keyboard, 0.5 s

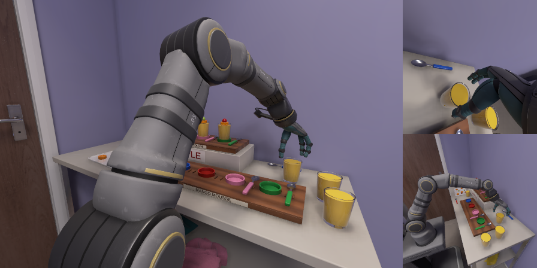R 292 189 569, -1 100 -1, 97 2 24, 71, tips 13 -3 104, 21 80 106, 6 82 106. Base. Camera 283, 0 21 98, 100 0 0

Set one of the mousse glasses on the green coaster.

> d1 f3 thumb 0 2 0 index -1 0 0
